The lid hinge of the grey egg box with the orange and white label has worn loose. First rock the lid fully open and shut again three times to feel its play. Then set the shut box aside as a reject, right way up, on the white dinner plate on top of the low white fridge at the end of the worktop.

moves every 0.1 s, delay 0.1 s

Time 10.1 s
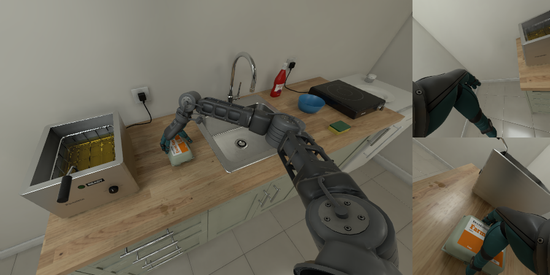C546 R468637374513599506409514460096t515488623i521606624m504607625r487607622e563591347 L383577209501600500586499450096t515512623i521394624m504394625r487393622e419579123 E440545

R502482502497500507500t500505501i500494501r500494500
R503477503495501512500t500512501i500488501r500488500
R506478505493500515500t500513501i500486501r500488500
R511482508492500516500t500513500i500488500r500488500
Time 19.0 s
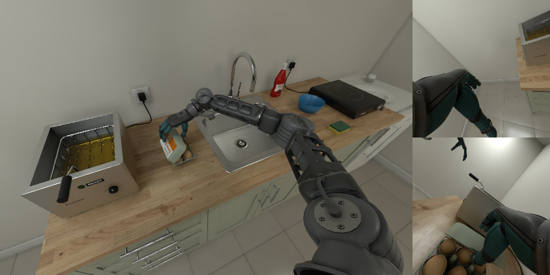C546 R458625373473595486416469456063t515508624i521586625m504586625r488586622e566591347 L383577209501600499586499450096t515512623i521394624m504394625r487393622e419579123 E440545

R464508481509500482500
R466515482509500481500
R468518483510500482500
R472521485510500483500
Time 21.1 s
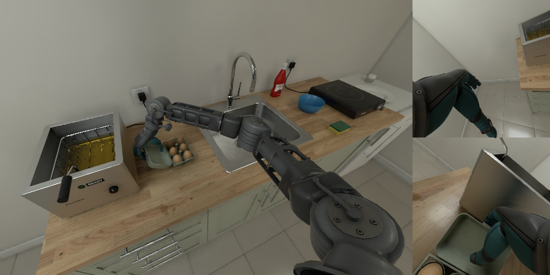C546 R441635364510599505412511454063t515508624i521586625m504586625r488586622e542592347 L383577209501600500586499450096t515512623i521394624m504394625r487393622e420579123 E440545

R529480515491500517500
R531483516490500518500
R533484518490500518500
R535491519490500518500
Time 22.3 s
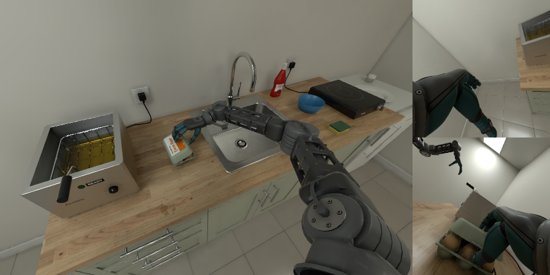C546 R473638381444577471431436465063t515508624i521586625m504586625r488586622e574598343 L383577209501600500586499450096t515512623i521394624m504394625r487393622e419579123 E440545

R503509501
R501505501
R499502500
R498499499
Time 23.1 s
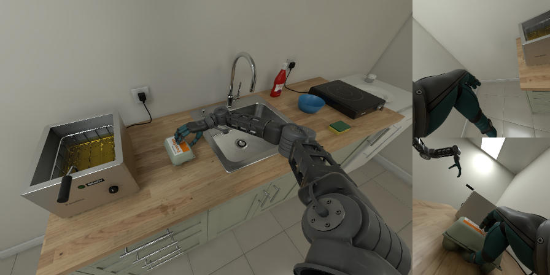C546 R473639380442576470433435465063t515507624i521586625m504586625r488586622e574598343 L383577209501600500586499450096t515512623i521394624m504394625r487393622e419579123 E440545

R487478493506500489500
R480474489508500485500
R474471486509500483500
R470474484509500482500
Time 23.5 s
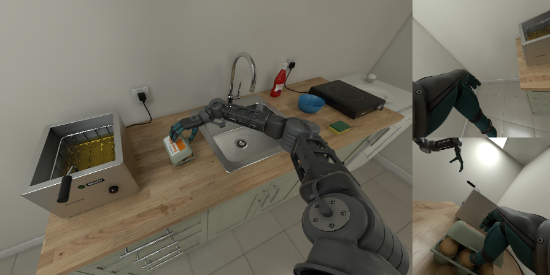C546 R466630377458588478422453459063t515508624i521586625m504586625r488586622e573592345 L383577209501600500586499450096t515512623i521394624m504394625r487393622e419579123 E440545

R466480482509499482500
R464491481509499482500
R464503481510500482500
R466512482510500482500
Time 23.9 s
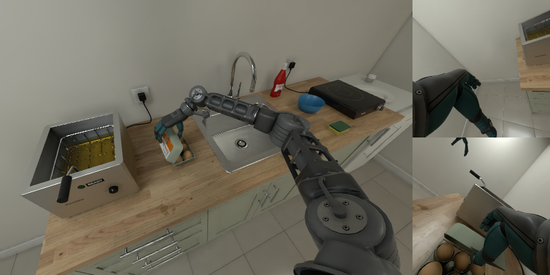C546 R453626370482598490413480455063t515508624i521586625m504586625r488586622e560591348 L383577209501600499586499450096t515512623i521394624m504394625r487393622e419579123 E440545

R468517482510500482500
R470519484510500482500
R473522485509500483500
R479525489507500488500
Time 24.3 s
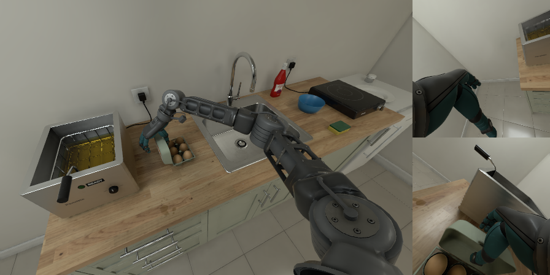C546 R443632365504600502411505454063t515508624i521586625m504586625r488586622e542591347 L383577209501600499586499450096t515512623i521394624m504394625r487393622e419579123 E440545

R486526493504500494500
R493524496
R497520498
R499514499
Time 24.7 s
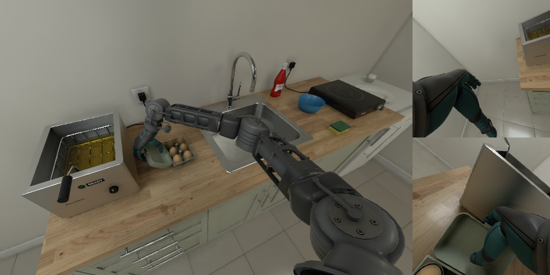C546 R438642363513599507412514454063t515508624i521586625m504586625r488586622e536593345 L383577209501600499586499450096t515512623i521394624m504394625r487393622e419579123 E440545

R500507500
hold
hold
hold
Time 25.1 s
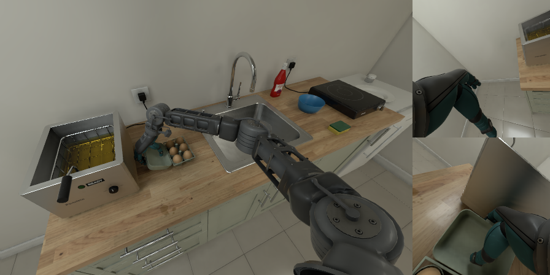C546 R438644363512599507412514454063t515508624i521586625m504586625r488586622e536594345 L383577209501600500586499450096t515512623i521394624m504394625r487393622e419579123 E440545

hold
R500494500
R501487501
R503479502
R507477504499500501500
R514474507497500506500
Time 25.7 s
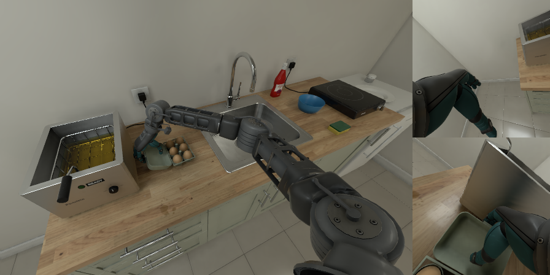C546 R439639363512599507412514454063t515508624i521586625m504586625r488586622e538592346 L383577209501600500586499450096t515512623i521394624m504394625r487393622e420579123 E440545

R521474511494500512500
R528478515491500515500
R530482516490500517500
R532484518490500518500
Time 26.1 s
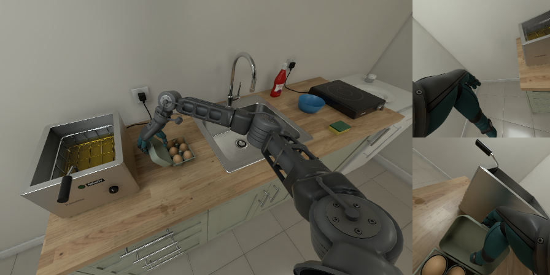C546 R447629367496600498411495454063t515508624i521586625m504586625r488586622e552591348 L383577209501600500586499450096t515512623i521394624m504394625r487393622e419579123 E440545

R534486518490501518500
R536496519490501518500
R536508519490500518500
R534520518490500518500
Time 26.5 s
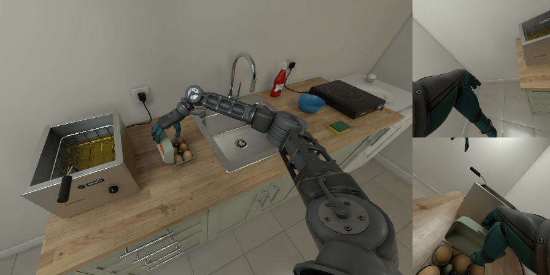C546 R460625374471594485416467457063t515508624i521586625m504586625r488586622e569591346 L383577209501600500586499450096t515512623i521394624m504394625r487393622e419579123 E440545

R530526517490500518500
R526528514491500518500
R522527512492500516500
R516522508494500511500
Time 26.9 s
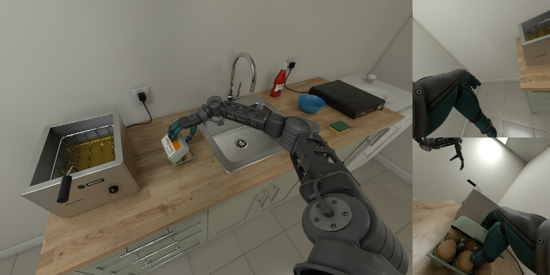C546 R471634379449582473428442462063t515508624i521586625m504586625r488586622e574596344 L383577209501600500586499450096t515512623i521394624m504394625r487393622e419579123 E440545

R509517505496500507500
R504511502
R502507501
R503501502
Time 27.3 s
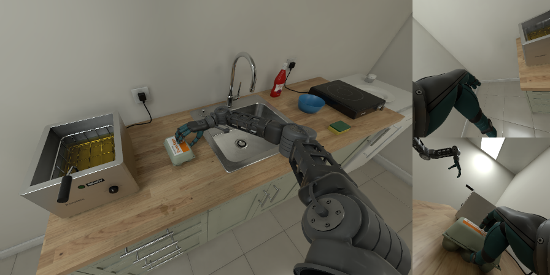C546 R474641381441575470433434465063t515508624i521586625m504586625r488586622e573600343 L383577209501600500586499450096t515512623i521394624m504394625r487393622e420579123 E440545

R505496503501501499500
R503486500503503494500
R498479496505505489500
R494478493506507485500
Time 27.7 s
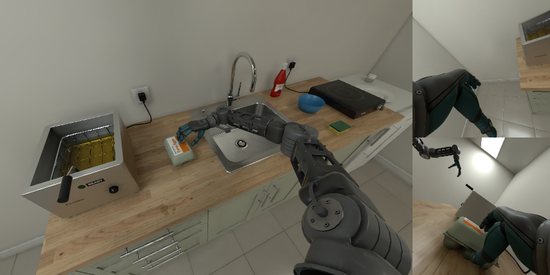C546 R475638381445579473429438466063t515508624i521586625m504586625r488586622e578594344 L383577209501600500586499450096t515512623i521394624m504394625r487393622e419579123 E440545

R492483491506507484500
R490487488506507483500
R488490487506506483500
R485492486506506483500
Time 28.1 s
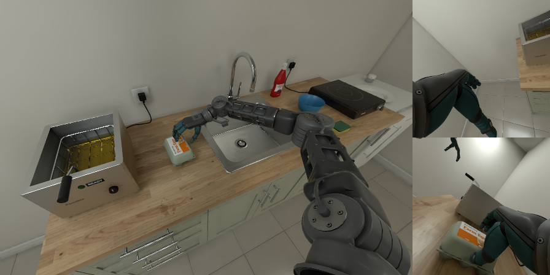C546 R472631378465593486413462469063t515508624i521586625m504586625r488586622e581586344 L383577209501600500586499450096t515512623i521394624m504394625r487393622e419579123 E440545

R484494485506506484500
R486495487505505487500
R491498491503503491500
R496499495
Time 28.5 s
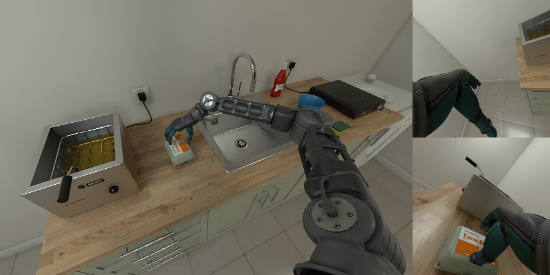C546 R468630373481598494406480473063t515508624i521586625m504586625r488586622e578585345 L383577209501600499586499450096t515512623i521394624m504394625r487393622e420579123 E440545

R499500498501500498500
hold
R500500500500500500500
hold
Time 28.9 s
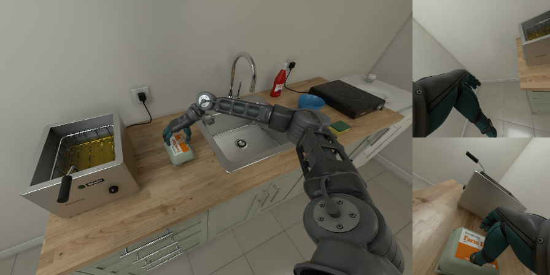C546 R467630373484599495405483474063t515508624i521586625m504586625r488586622e577586345 L383577209501600500586499450096t515512623i521394624m504394625r487393622e419579123 E440545

hold
Rt500499500i500502500
Rt500488500i500514497m500508499r500503500
Rt500472495i500525493m500520496r500514498
Rt500463486i500534487m500531491r500528493
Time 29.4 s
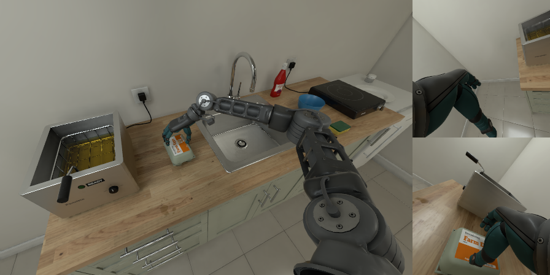C546 R467630373483598495405483474086t515496624i521599623m504594624r488591621e577586345 L383577209501600500586499450096t515512623i521394624m504394625r487393622e419579123 E440545

Rt501469484i500530485m500535485r500538485
Rt498483487i500519488
Rt500494494m500513492r500514492
Rt500497497i500503498r500506495
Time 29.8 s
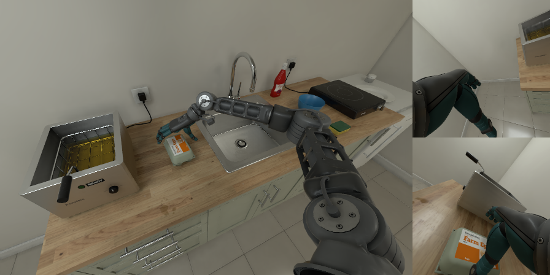C546 R467630373483598495405483474096t515465608i521629607m504629610r487628607e577586345 L383577209501600500586499450096t515512623i521394624m504394625r487393622e419579123 E440545

Rm500502498
R500509500t500507506i500488510m500489509r500495504
R500523501t500510508i500495504m500497502r500495505
R500534500t500508505i500496502m500497501r500494505
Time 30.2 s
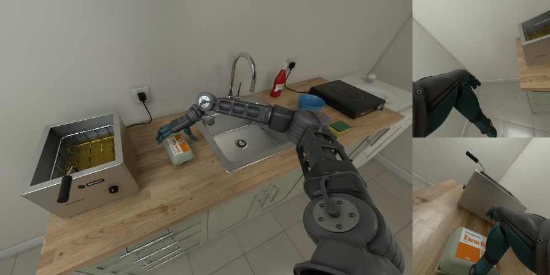C546 R467635373483598495405483474096t515471613i521623613m504624613r487625610e577587345 L383577209501600500586499450096t515512623i521394624m504394625r487393622e419579123 E440545

R499533500t500501501i500495504m500495504r500495504
R500527500t500499500i500496504m500496504r500495504
R500519500t500499500i500496503m500496504r500496503
R500511500t500502501i500498501m500497502
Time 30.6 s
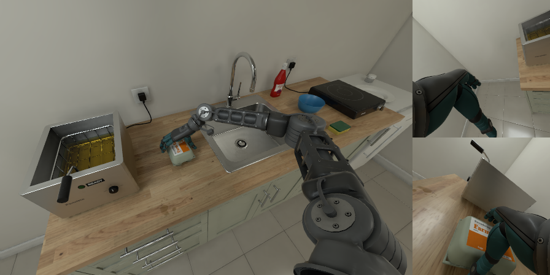C546 R467645373483598495405483474096t515472614i521619616m504620617r488620614e576590345 L383577209501600500586499450096t515512623i521394624m504394625r487393622e419579123 E440545

Rt500503502
Rt500503502i500499501
Rt500509504i500493503m500496501
Rt500501500i500496503m500496503r500495503
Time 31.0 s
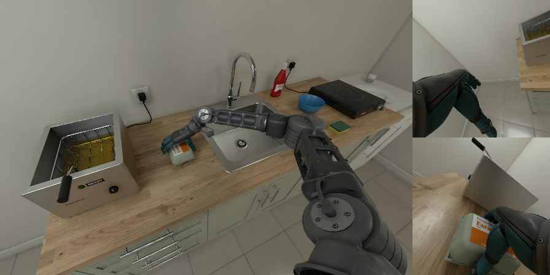C546 R467646373483598495405483474096t515476617i521616617m504617618r488619614e576590345 L383577209501600500586499450096t515512623i521394624m504394625r487393622e419579123 E440545

Rt500510506i500489507m500489507r500488507
R500500500t500502502m500490506r500488507
Rt500496498i500487505m500488504r500489504
Ri500497501m500488501r500489502
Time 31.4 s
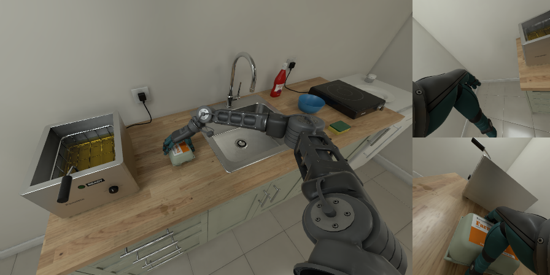C546 R467645373483598495405482474096t515479619i521609623m504605625r488607621e576590345 L383577209501600500586499450096t515512623i521394624m504394625r487393622e420579123 E440545

Rm500487500r500502500
Rt500502500i500501499m500500501r500498501
Rt499514505i500494502m500499501
Rt500524508i499487504m500495501r500496501
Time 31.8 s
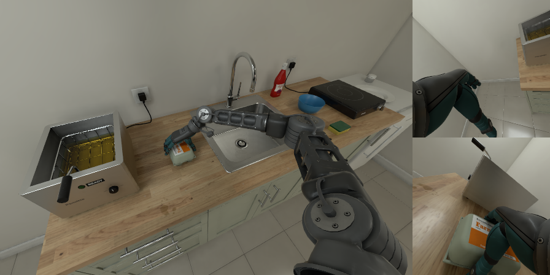C546 R467646373483598495405482474096t516478617i521606624m504602626r488605621e576590345 L383577209501600500586499450096t515512623i521394624m504394625r487393622e420579123 E440545

Rt500527507i499485504m500490500r500495501
Rt500522505i499485503m500489500r500494501
R500501500r500493501
Rm500489500
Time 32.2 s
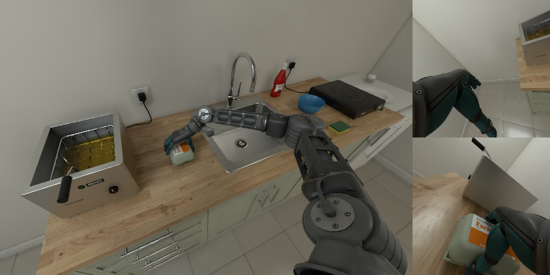C546 R467645373484599495405483474096t517484621i521603624m504602625r487604621e576590345 L383577209501600500586499450096t515512623i521394624m504394625r487393622e420579123 E440545

Rm500488500r501492502
Rt497518502
hold
R499499498
R499496498t496517502i500486503
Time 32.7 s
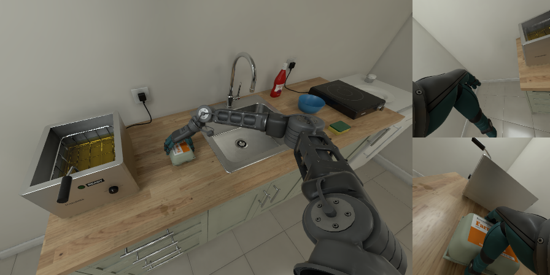C546 R467645373484599495405484473096t517485622i521603624m503602625r487604622e576590345 L383577209501600500586499450096t515512623i521394624m504394625r487393622e419579123 E440545

R499491499
R499487500
R499485501t495516502m501487501
R500487501
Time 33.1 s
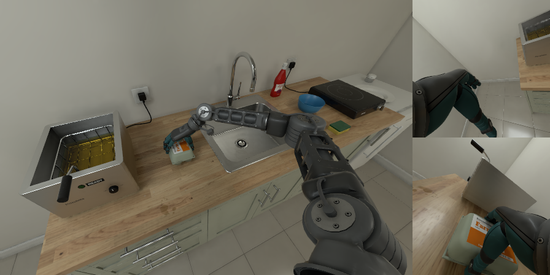C546 R467641373483598495405483474096t517485622i521601625m504602625r487604622e576589345 L383577209501600500586499450096t515512623i521394624m504394625r487393622e419579123 E440545

R500491500
R500495500t494515502i500488503
hold
hold
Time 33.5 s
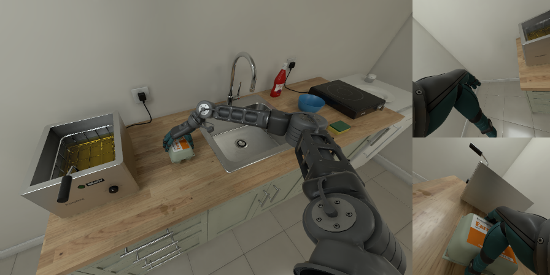C546 R467639373483598495405483474096t516486622i521601625m504601626r487604622e577588345 L383577209501600500586499450096t515512623i521394624m504394625r487393622e419579123 E440545

hold
hold
R499504500501500499500
R499507500501500498500
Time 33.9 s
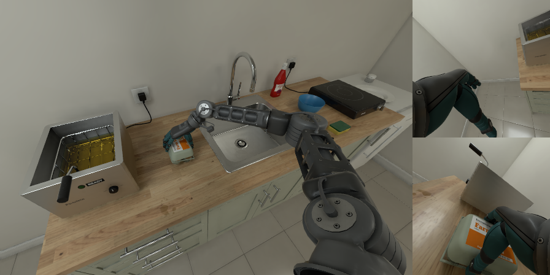C546 R467640373484599495405483474096t516487622i521601625m504602626r488604622e576588345 L383577209501600500586499450096t515512623i521394624m504394625r487393622e419579123 E440545

R498510499502500497500t494512501m501486500r501492502
R499509500
R499509500502500498500
R499507500501500498500t497508502i500491502m500490501r500494501
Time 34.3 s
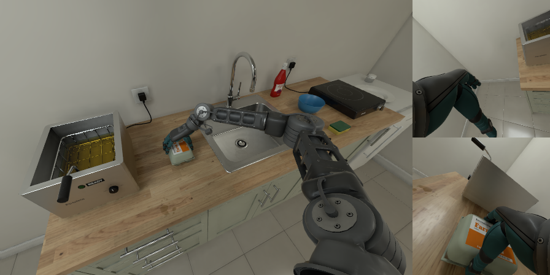C546 R466643373487599497404487474096t516487622i521601625m505601626r488604622e575590345 L383577209501600499586499450096t515512623i521394624m504394625r487393622e420579123 E440545

R500506500t498503501i500497501m500497501r500498500
R501505500t499500500i500502500m500502500r500502500
Rt500499500i500503500m500504500r500504499
Rt501497499i500503499m500505498r500505498
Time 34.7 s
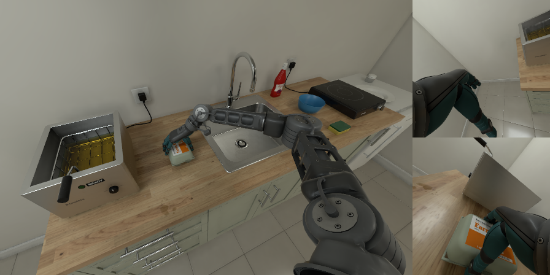C546 R466644373489599498404489474096t516483621i522607624m504603626r488606622e574590346 L383577209501600500586499450096t515512623i521394624m504394625r487393622e420579123 E440545

Rt499491495i499511493m500516492r500515491
Rt499490493i499513491m500512493r500512493
Rt500494494i499512491r500507496
Rt497496496i500503498m500502499
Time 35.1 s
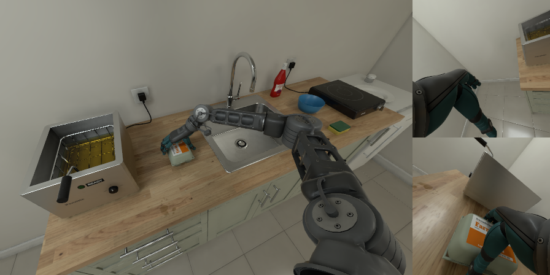C546 R466645373489599498404489473096t515471614i521618616m504617619r488618615e574590346 L383577209501600500586499450096t515512623i521394624m504394625r487393622e419579123 E440545

Rt496498497
Rt497497497i500497502
Rt501504502
Rt505507505
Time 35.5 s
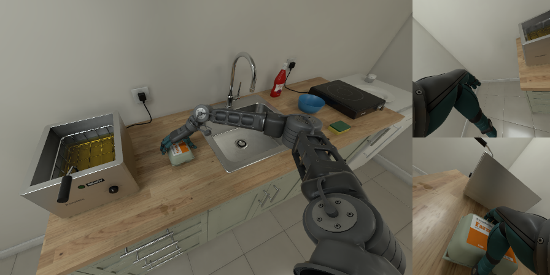C546 R466645373489599498404488473096t513471613i521617617m504617619r488618615e574590345 L383577209501600500586499450096t515512623i521394624m504394625r487393622e419579123 E440545

Rt503507505
Rt503503502
Rt500501501
Rt499500500
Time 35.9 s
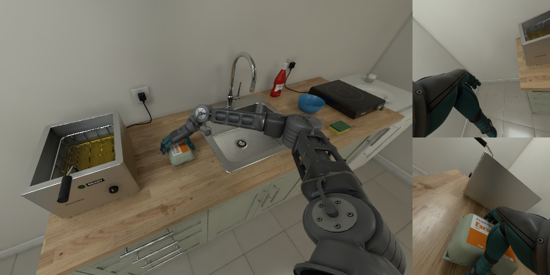C546 R466645373489599498404488473096t516476617i521617617m504617619r488618615e574590345 L383577209501600500586499450096t515512623i521394624m504394625r487393622e419579123 E440545

hold
hold
R500501500499502503500
R501503499498504506500t500504502i500495503m500494504r500494504
R501503499498504505500t500512507i500489507m500487507r500488507
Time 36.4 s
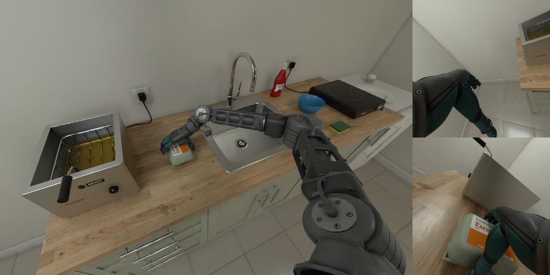C546 R466645373485599497404484476096t515477617i521616618m504616620r488617616e576590345 L383577209501600500586499450096t515512623i521394624m504394625r487393622e420579123 E440545

Rm500487505r500487506
Rt500507503i500488505m500487502r500487503
Rt500494496i500498500m500489500r500501499
Rt500506502i500496502m500499501r500498501
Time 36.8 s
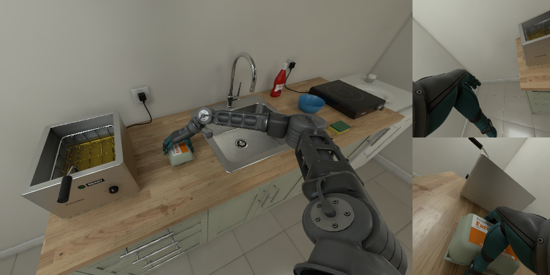C546 R466645372483598496404482478096t516481620i521606624m504602625r488605621e577590345 L383577209501600500586499450096t515512623i521394624m504394625r487393622e420579123 E440545

Rt500525506i500493502m500497501r500496501
Rt500539507i499483504m500493501r500493502
Rt501541505i499478505m500489501
Rr500493502
